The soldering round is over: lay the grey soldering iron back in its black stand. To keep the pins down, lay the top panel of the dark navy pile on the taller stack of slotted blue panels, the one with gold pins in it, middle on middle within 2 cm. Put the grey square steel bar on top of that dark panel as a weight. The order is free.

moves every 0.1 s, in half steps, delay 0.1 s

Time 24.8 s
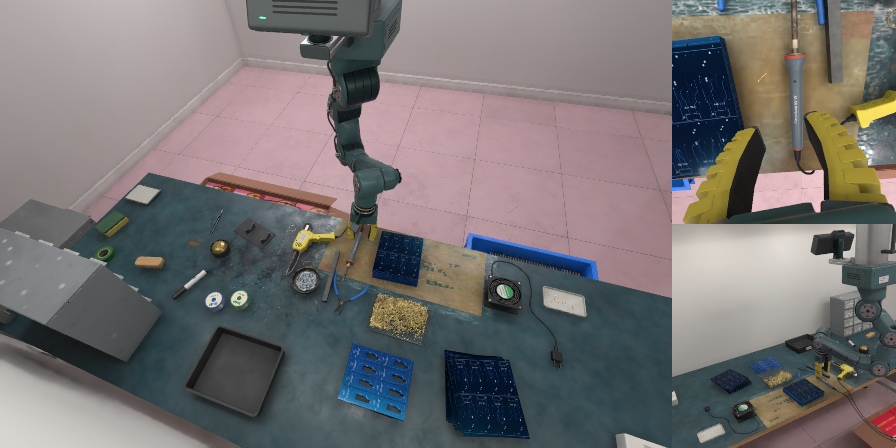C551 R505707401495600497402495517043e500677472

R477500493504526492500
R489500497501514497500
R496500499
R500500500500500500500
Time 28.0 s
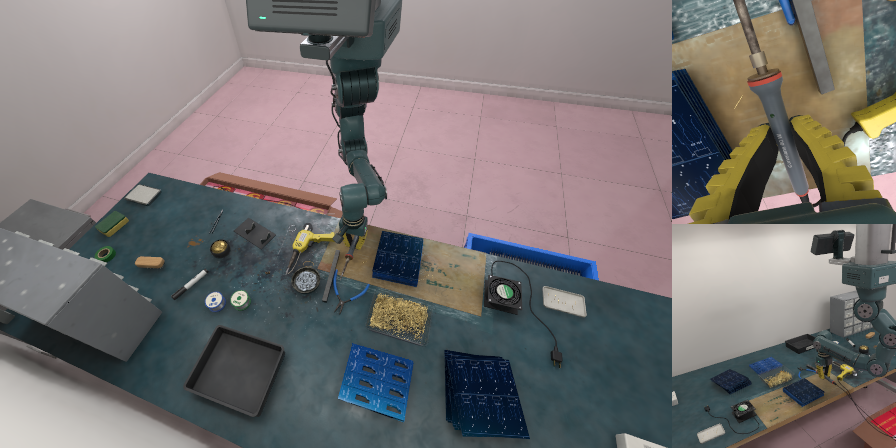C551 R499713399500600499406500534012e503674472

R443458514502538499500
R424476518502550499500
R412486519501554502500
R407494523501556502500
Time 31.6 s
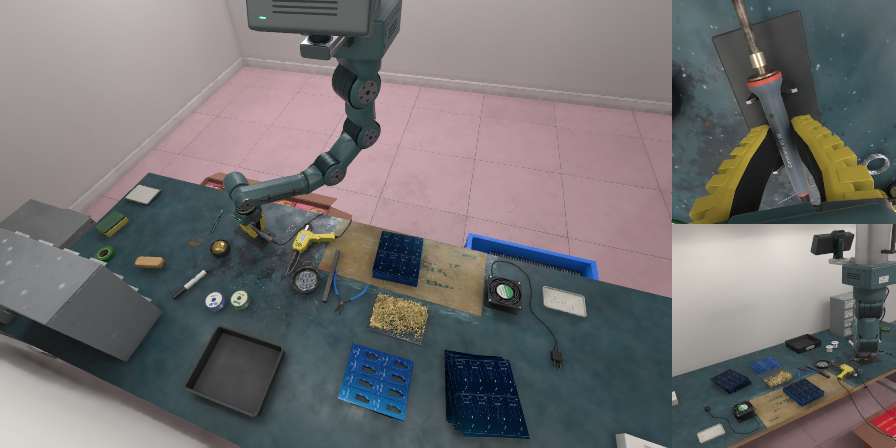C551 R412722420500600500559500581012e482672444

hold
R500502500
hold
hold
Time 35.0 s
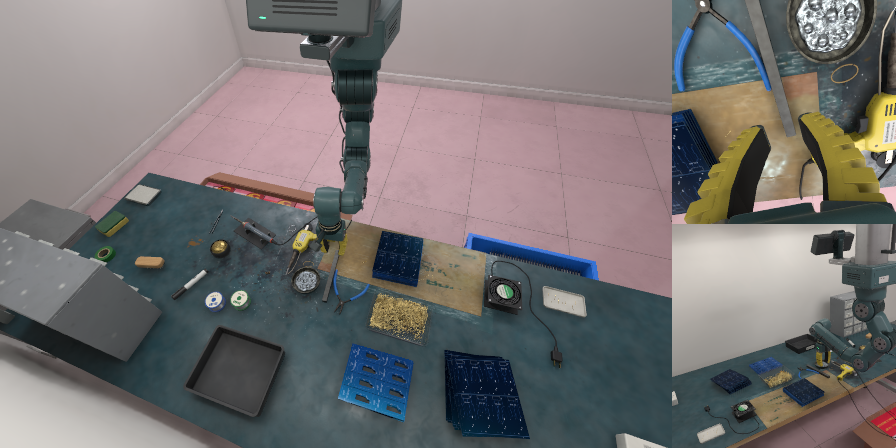C551 R483708388500600500403500523033e505673456

R501554502
R502556499
R502548499
R500538500
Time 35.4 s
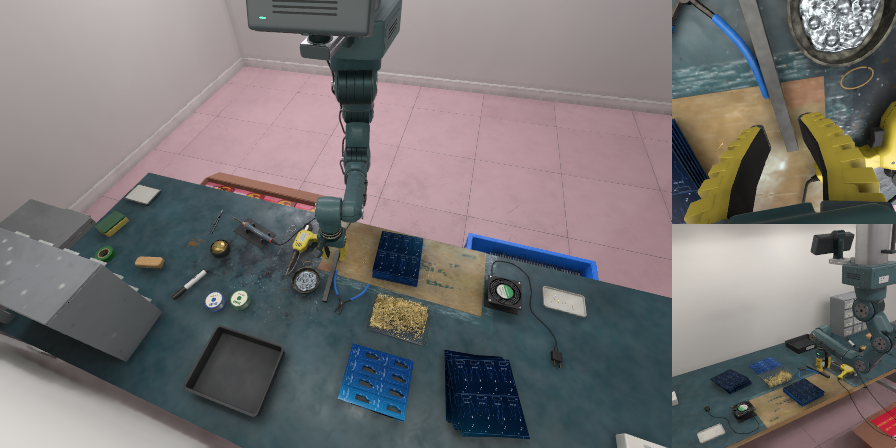C551 R483718388500600500403500523033e505675458

R500532500
R500528500
R500518500
hold
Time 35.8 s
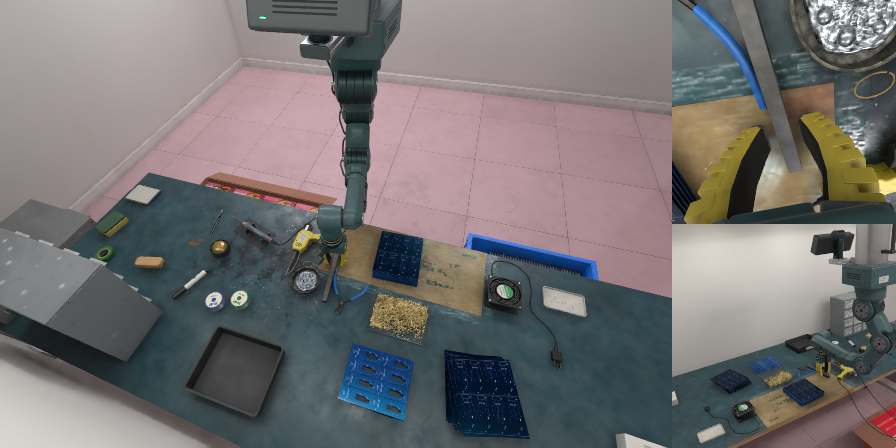C551 R483725388500600500403500523033e505676459

hold
R500500500500500500467
hold
hold
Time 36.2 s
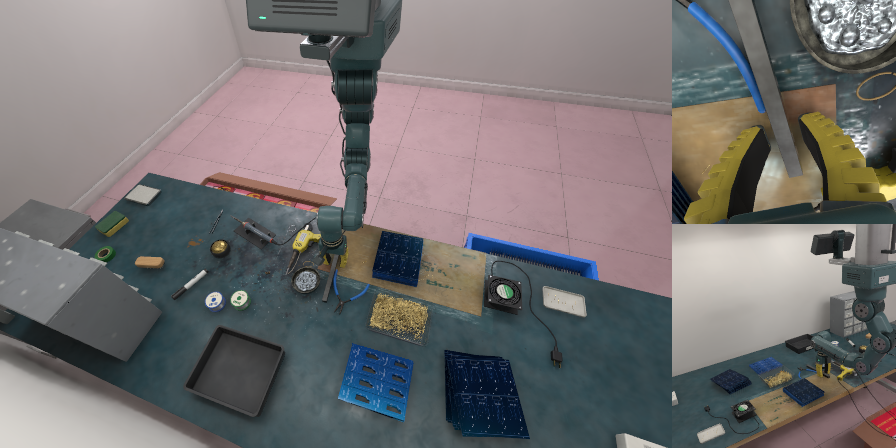C551 R483726388500600500403500523027e505676459

hold
hold
hold
hold
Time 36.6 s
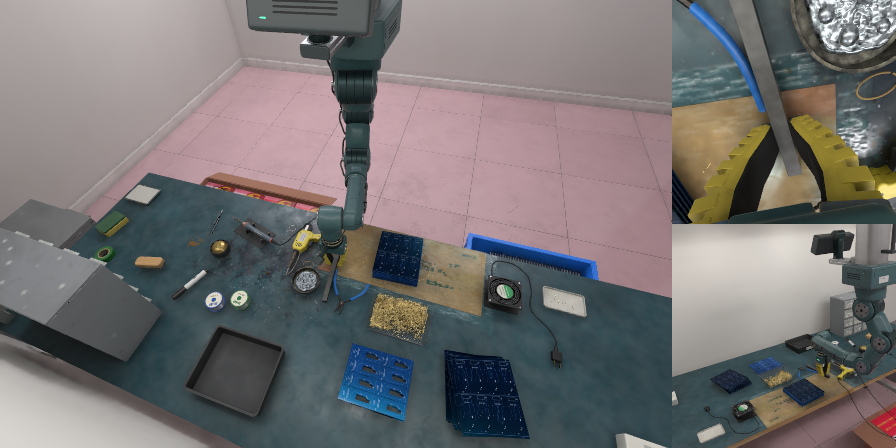C551 R483726388500600500403500523011e505676459

hold
R502502514
R505502530
R507500542
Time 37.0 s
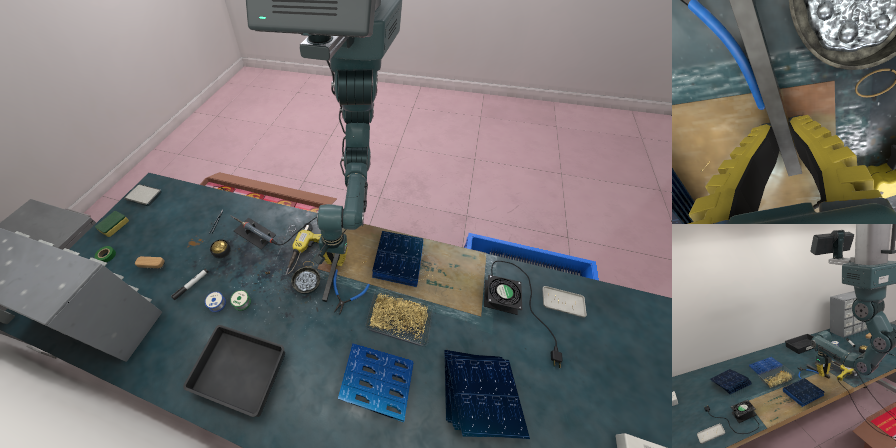C551 R484726389500600500403500523011e505676460

R507500542
R505500536
R505498528502500499522
R503498516500500500500
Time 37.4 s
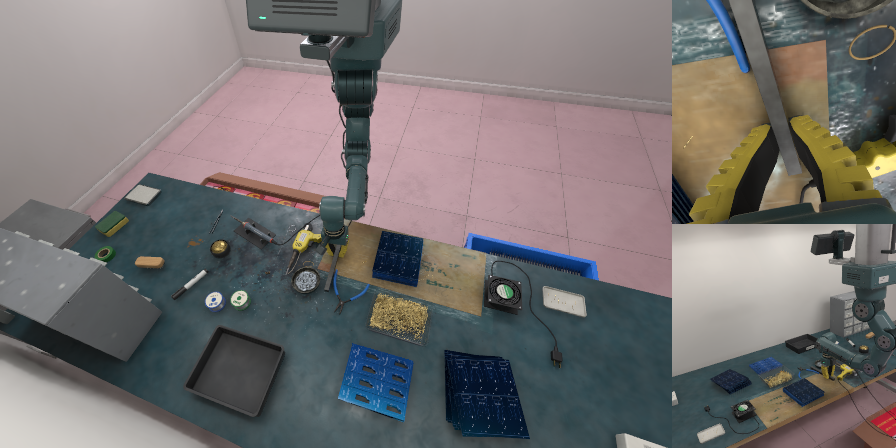C551 R485726398500600500403500523010e506675468

R502498506
hold
hold
hold
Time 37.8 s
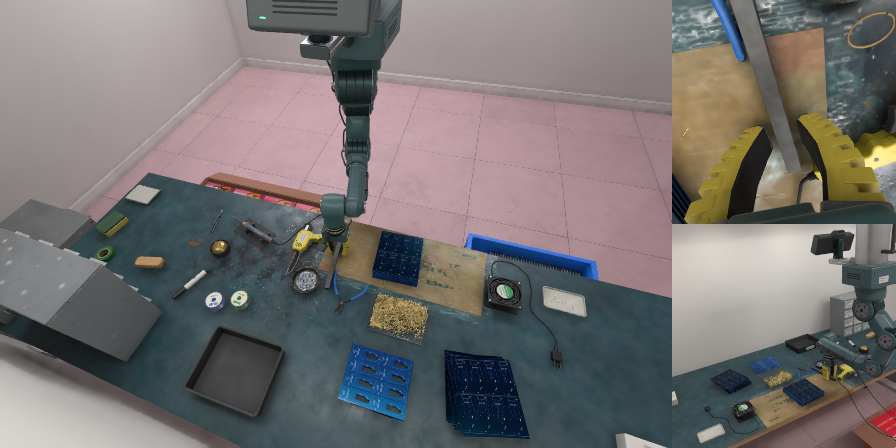C551 R485725399500600500403500523029e506674471

R493502477
R487502454
R486502443
R490502455
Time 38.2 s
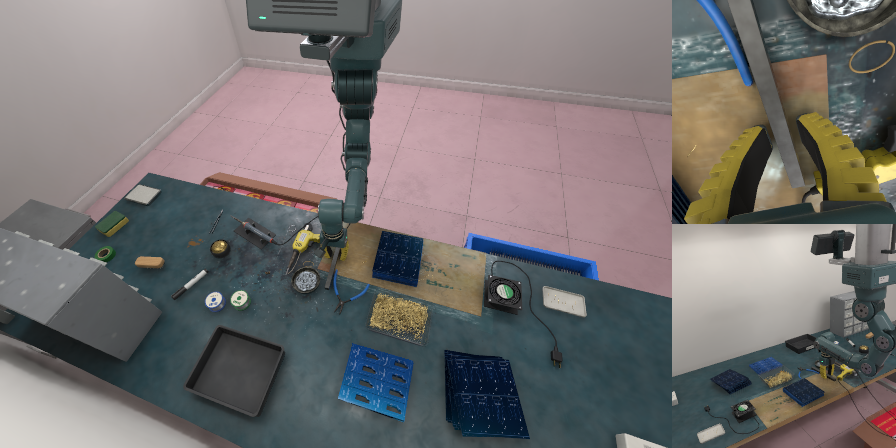C551 R484726393500600500403500523029e506675465

R495502477
hold
R500500500
R500500500500500500471
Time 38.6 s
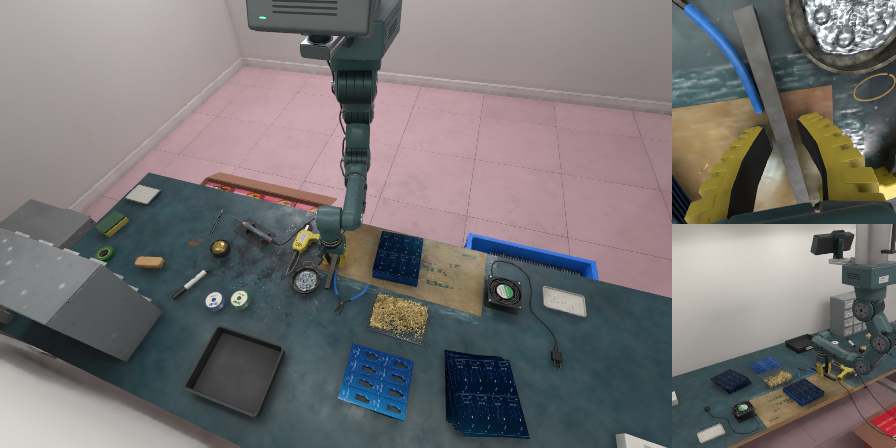C551 R483726388500600500403500523029e505676459

hold
hold
hold
hold
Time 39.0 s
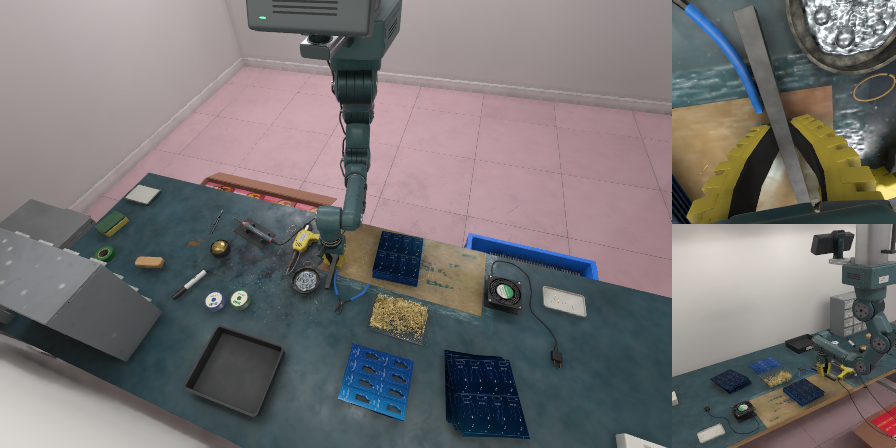C551 R483726388500600500403500523013e505676459

hold
hold
hold
R501482502
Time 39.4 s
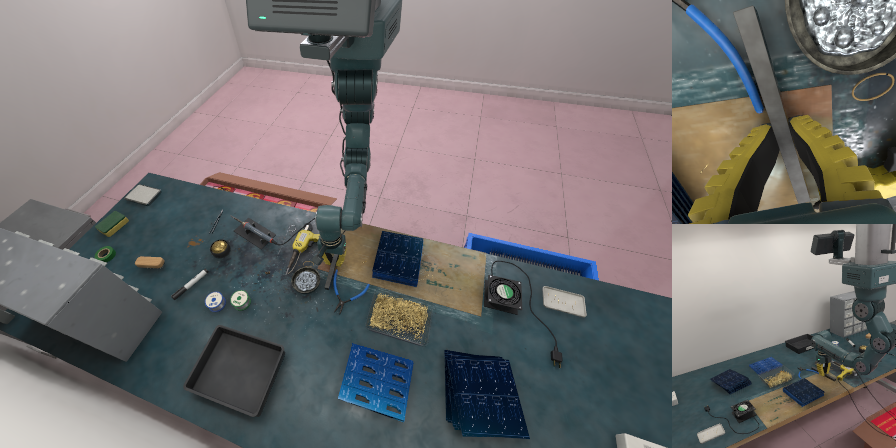C551 R483726388500600500403500523011e505676459

R504458501
R519436500
R540432502
R573448504500502500500
